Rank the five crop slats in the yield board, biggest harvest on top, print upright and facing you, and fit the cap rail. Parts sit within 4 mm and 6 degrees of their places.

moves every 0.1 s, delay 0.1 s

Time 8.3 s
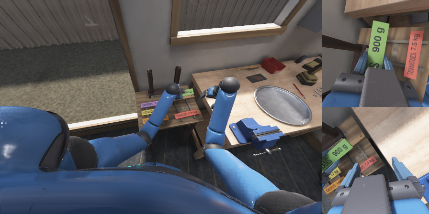C556 R579636361508590542597502477094e564639280 L535649386535573559520555419044e474642292

L483469513518501504500
L482470514519501505500
L481471515519500504500
L481471515519500504500
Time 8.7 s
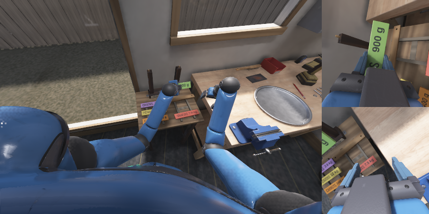C556 R579636361508590542597502477094e564639280 L528636392532556577514577438044e471644290

L481472516519500504500
L481473518519500504500
L480475519518500504500
L481476520518500504500
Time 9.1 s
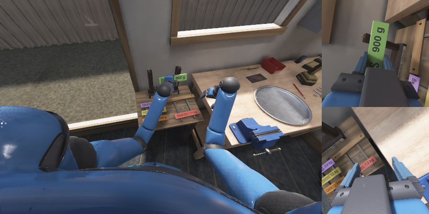C556 R579636361508590542597502477094e564639280 L519624400529534589508592462044e467646288

L481478523519500504500
L482480525519500504500
L482485529517501504500
L484489532514501503500
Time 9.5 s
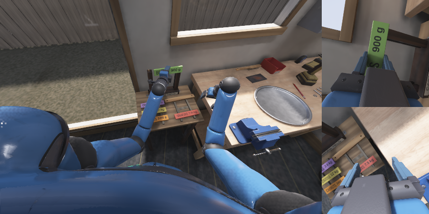C556 R579636361508590542597502477094e564639280 L511615411528510595502599489044e465645291

L488496528509500501500
L492500521
L496501511
L499499503500500500500
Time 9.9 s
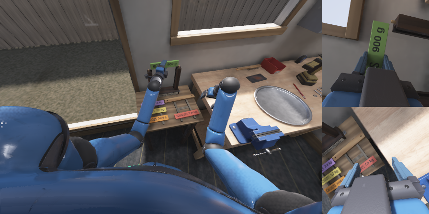C556 R579636361508590542597502477094e564639279 L506613422529500596500600500044e464643296

hold
hold
hold
L502507499
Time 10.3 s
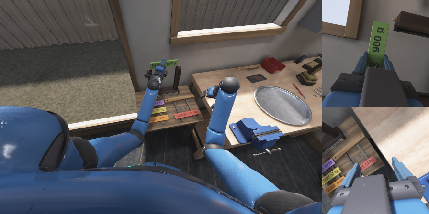C556 R579636361508590542597502477094e564639280 L506613422529500596500600500044e464643296

L502514499500500501500
L501516499
L501515499
L500521499
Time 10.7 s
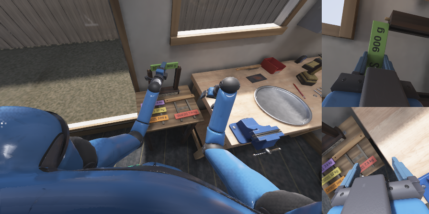C556 R579636361508590542597502477094e564639280 L507620422529500596499600500044e463644294

L500528500
L500537499
L500542499
L500542500
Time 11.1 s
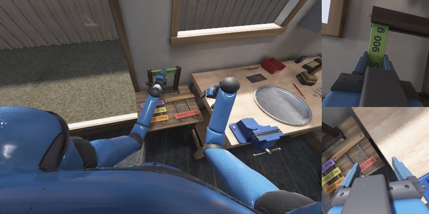C556 R579636361508590542597502477094e564639280 L507635422529500596499600500044e462645291

L500538499
L499531500
L500522500
L501516499
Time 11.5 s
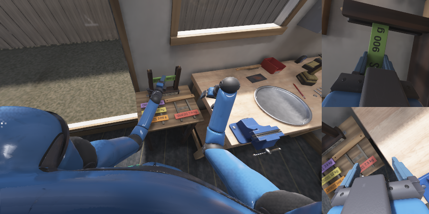C556 R579636361508590542597502477094e564639280 L506649422529500596499600500044e462646291

L501510499
hold
L501502500
hold
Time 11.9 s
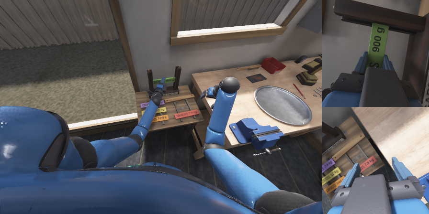C556 R579636361508590542597502477094e564639280 L506652422529501596499600500044e462646291

hold
L500499499500500500516
hold
hold
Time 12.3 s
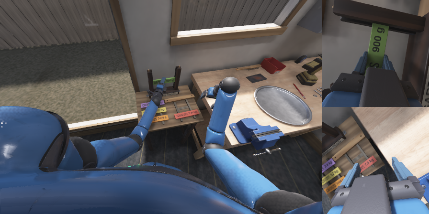C556 R579636361508590542597502477094e564639280 L506652422529501596499600500044e462646291

hold
hold
L500500500
hold
L499499501498498499500
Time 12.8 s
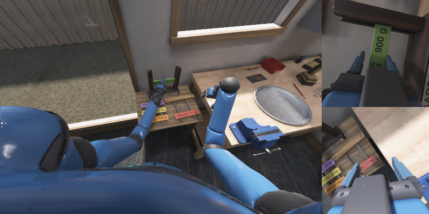C556 R579636361508590542597502477094e564639280 L507652422529501596499600500060e462646291

L499500502494496498500
L500503502490495498500
L499507503487493498500
L499511503485491499500
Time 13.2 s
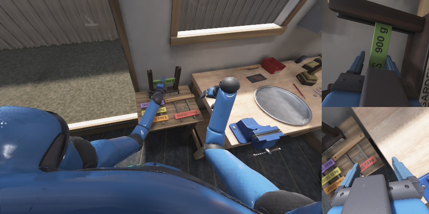C556 R579636361508590542597502477094e564639280 L506653423523511597502599488060e464645292

L499514503484491499500
L498516503484491499500
L498517503483491499500
L499516502483492500500
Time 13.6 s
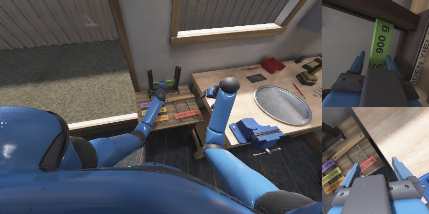C556 R579636361508590542597502477094e564639280 L505660424510534594507594465060e468642297

L499517502484492501500
L499517502483492502500
L499517501483493502500
L499515500483493502500
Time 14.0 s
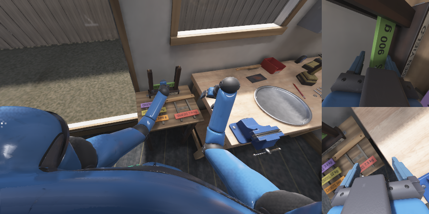C556 R579636361508590542597502477094e564639280 L505668425498557582511582444060e473635306

L499513500483493502500
L499508499485494502500
L500505498489496502500
L500502497493498501500
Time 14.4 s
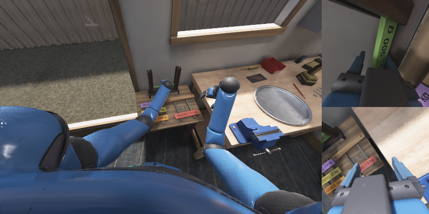C556 R579636361508590542597502477094e564639280 L505673425489574566515567427060e477627314

L501500495497499501500
L501496491
L502491484
L500486476498501498500
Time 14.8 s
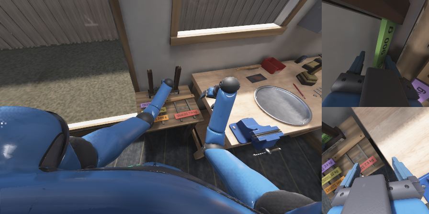C556 R579636361508590542597502477094e564639280 L505672422487577563515564425060e477629312

L496483468494502494500
L491484465490502490500
L487487466488503488500
L484492469487504488500
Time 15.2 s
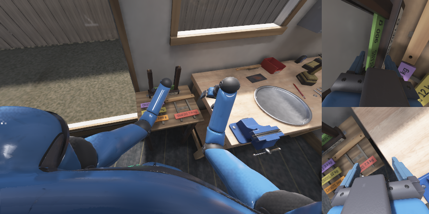C556 R579636361508590542597502477094e564639280 L503665408498584555519554418060e471637305

L480496471487504488500
L477499473486503487500
L475502475486503487500
L474506477487504487500
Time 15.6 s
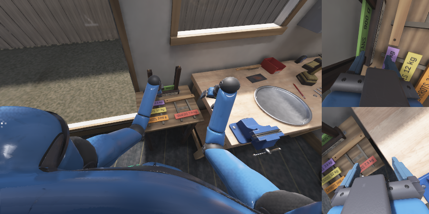C556 R579636361508590542597502477094e564639280 L494664395517591537523533408060e462640302

L474511478487504487500
L476514481487504487500
L479520484487504488500
L484522488489503491500
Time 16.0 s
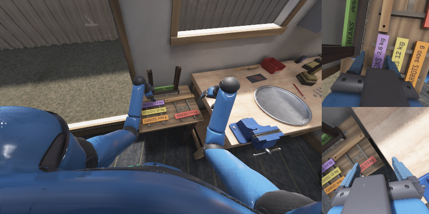C556 R579636361508590542597502477094e564639280 L483669386537591518521510403060e453642301

L492521494493501494500
L497515498
L499507499
L500501499500500500500
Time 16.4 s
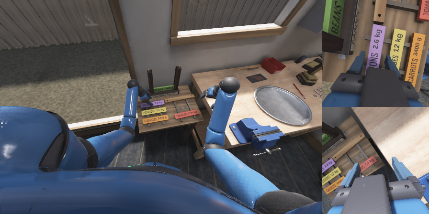C556 R579636361508590542597502477094e564639280 L480677384544589509520500402060e451642300

hold
hold
L503510501
L506520502
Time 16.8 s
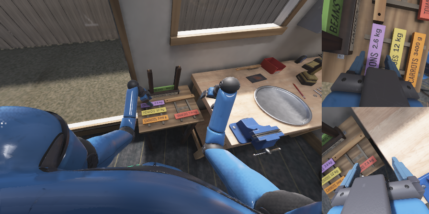C556 R579636361508590542597502477094e564639280 L480678384544589509520500402060e452642300

L506522501
L505519501
L503512500
hold
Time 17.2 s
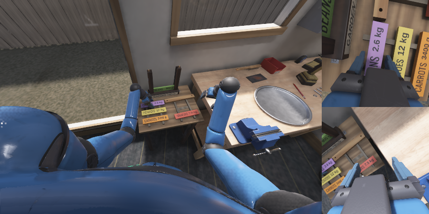C556 R579636361508590542597502477094e564639280 L483687384544589509520500402060e452642300

hold
hold
L500500500500500500460
L500500500500500500460
L500499500500500500460
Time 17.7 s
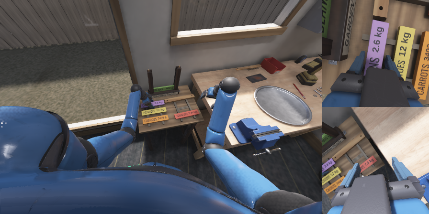C556 R579636361508590542597502477094e564639280 L483687384544589509520500402059e452642300

L500499500500500500460
L500500500500500500490
L500500500500500500490
L500497499500500500490
L502488497
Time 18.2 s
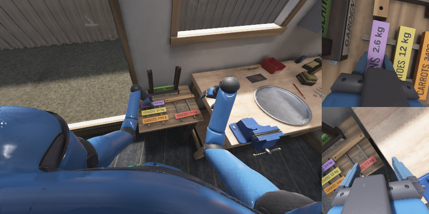C556 R579636361508590542597502477094e564639280 L483687384544589509520500402044e452642300

L503477495502500501500
L505467495508500502500
L507462496514500502500
L508464499517500503500
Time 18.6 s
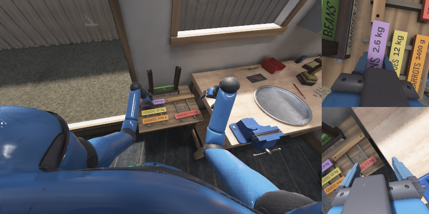C556 R579636361508590542597502477094e564639279 L485676383542589517520509402044e453645295

L509467502518500504500
R500500500 L509469504518500504500
L510469506518500503500
L510469507518500503500
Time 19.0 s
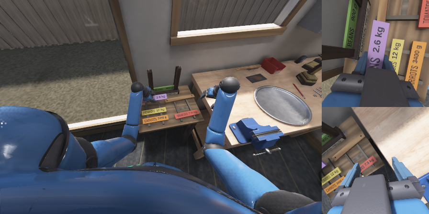C556 R579636361508590542597502477094e564639280 L488661384537584541519536409044e455647288

L510469507519500504500
L511469508519500504500
L512468510519501503500
L512469511518500503500
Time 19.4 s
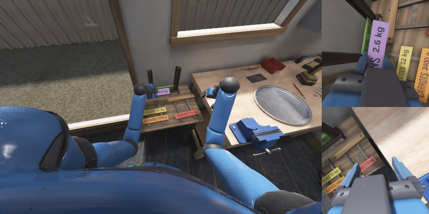C556 R579636361508590542597502477094e564639280 L493647387533571563515562423044e457648285

L512470512518500504500
L512470513519500504500
L512470514519500503500
L512471516519500503500
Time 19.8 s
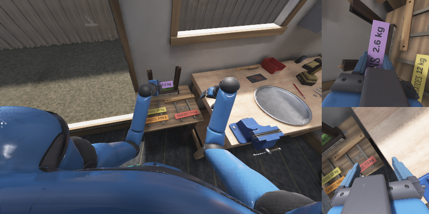C556 R579636361508590542597502477094e564639280 L499634393529552580511581443044e460648284

L511471517519500504500
L511473519519500504500
L511474521519500503500
L509477523518500503500
